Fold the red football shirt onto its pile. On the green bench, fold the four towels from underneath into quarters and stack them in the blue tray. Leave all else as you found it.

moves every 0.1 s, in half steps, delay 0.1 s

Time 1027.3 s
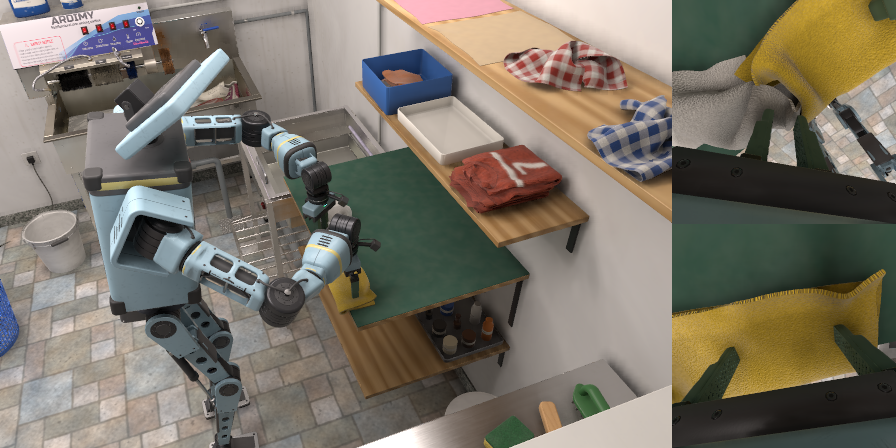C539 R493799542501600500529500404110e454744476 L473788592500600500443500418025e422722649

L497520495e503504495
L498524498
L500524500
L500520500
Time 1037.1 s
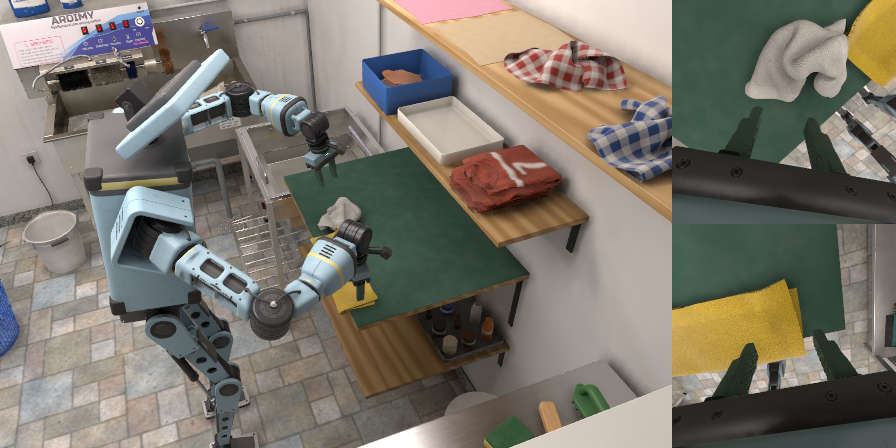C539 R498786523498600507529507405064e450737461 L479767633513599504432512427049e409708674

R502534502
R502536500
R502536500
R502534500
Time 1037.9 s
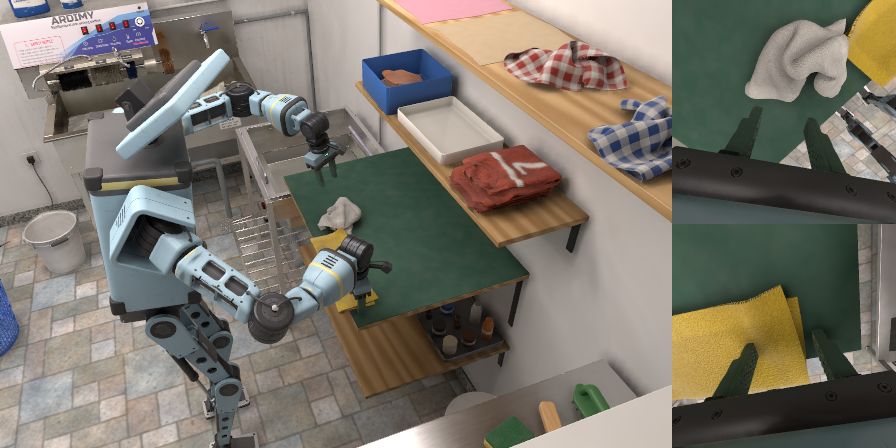C539 R498800523498600507529507405064e449742462 L479767633513599504432512427049e409708674

hold
hold
hold
R500504502500500500494
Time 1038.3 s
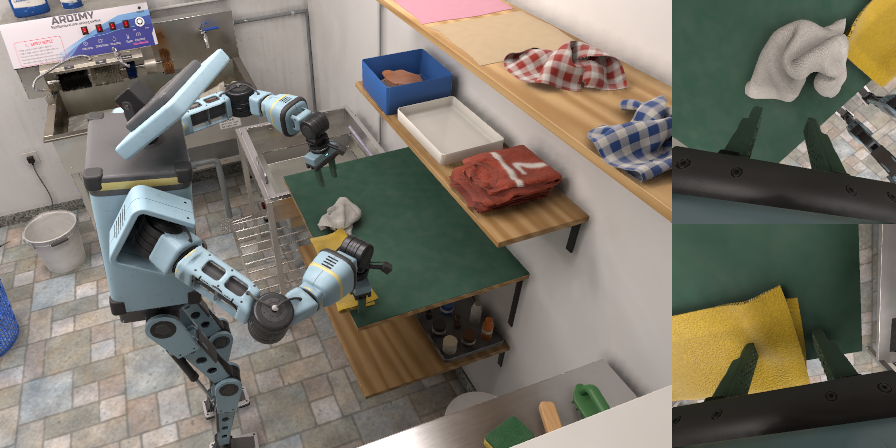C539 R498800523498600507529508405064e448742462 L479767633513599504432512427049e409708674

R499504506500500500489
R499504506
R499504504500500500493
R499504506
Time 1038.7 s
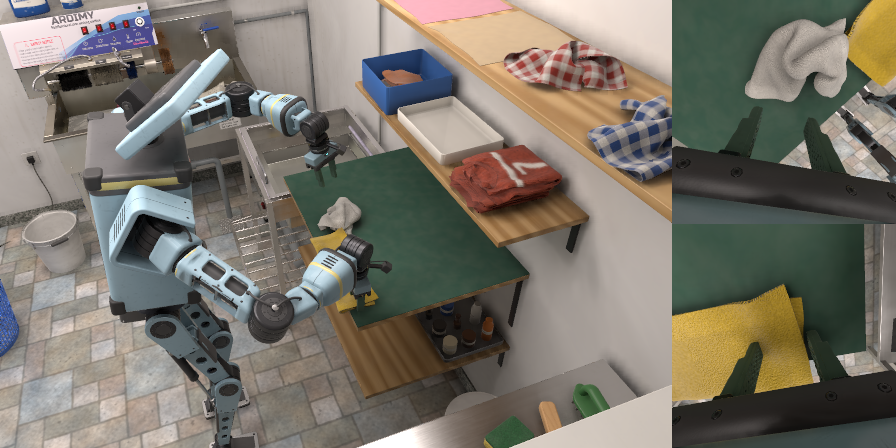C539 R498800525497600508529508405047e449742463 L479767633513599504432512427049e409708674

R499504504500500500494
R497502507502500500500
R499504504502502500494
R497504507502500502500
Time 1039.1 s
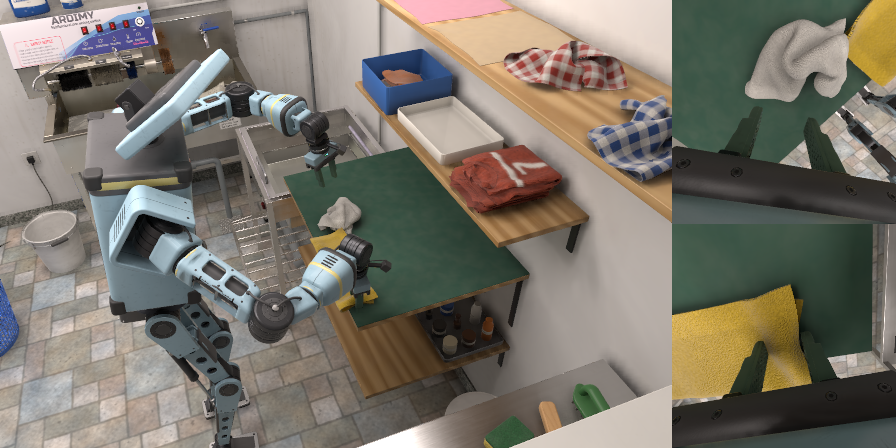C539 R498800526498599510529510405035e449743463 L479767633513599504432512427049e409708674

R499504504502500502494
R497504507502500502500
R497504505502500502494
R497504507504500501500
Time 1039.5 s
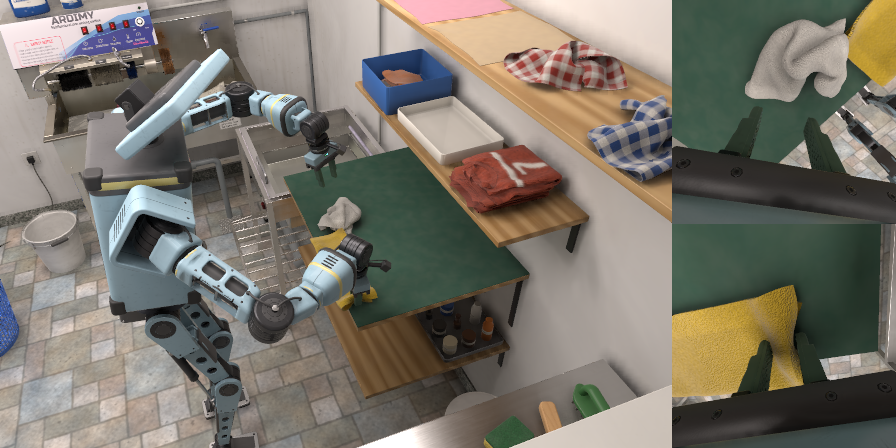C539 R497800527497599512529512405023e449743463 L479767633513599504432512427049e409708674

R497504507505500503494
R498504509507500503500
R498504509507500503491
R496504509504500501491
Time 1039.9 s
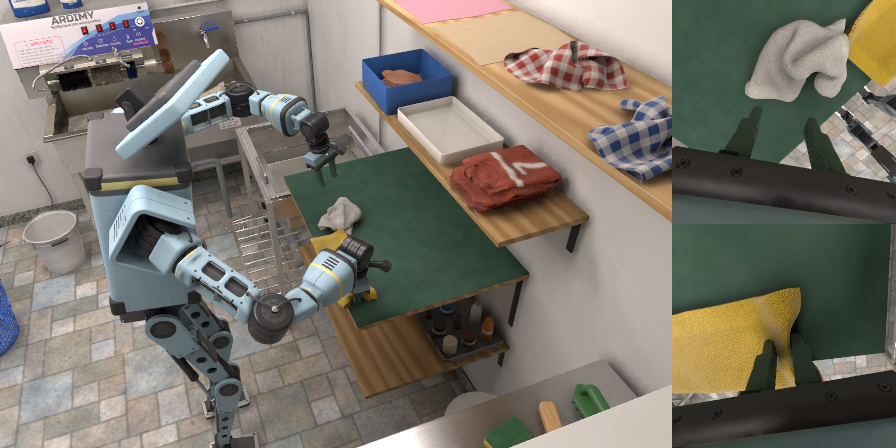C539 R497799528495599516529516406013e448743463 L479767633513599504432512427049e409708674

R497508507502500502495
R497508507500500502495
R497508507500500500500
hold
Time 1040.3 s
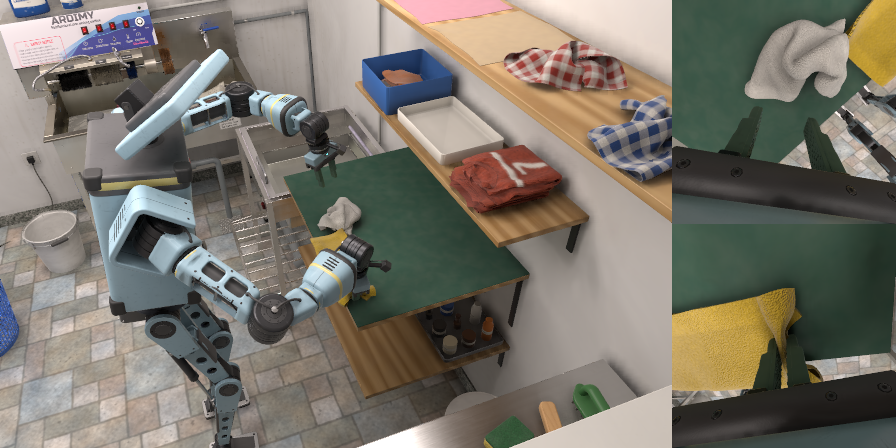C539 R497799529495598517528518406008e448744463 L479767632513599504432512427049e409708674

hold
R496498509498498500500
R495488515
R494478520496500499500
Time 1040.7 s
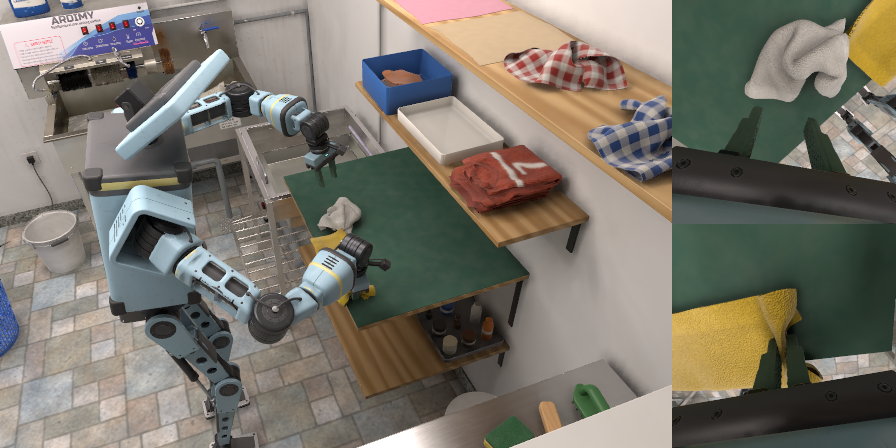C539 R496799530495599516529516406008e448744463 L479767633513599504432512427049e409708674

R494470520
R491468525496500499500
R490468527493500497500
R489468535493500497500
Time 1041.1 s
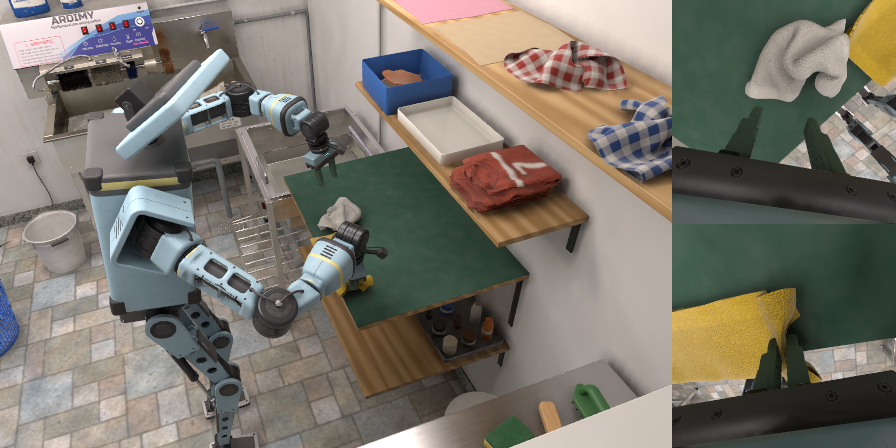C539 R495792535496599513529513405008e451742466 L479766633513599504432512427049e409708674

R489468541493500497500
R484470547492498500500
R484474547492498500500
R491484531494500499500
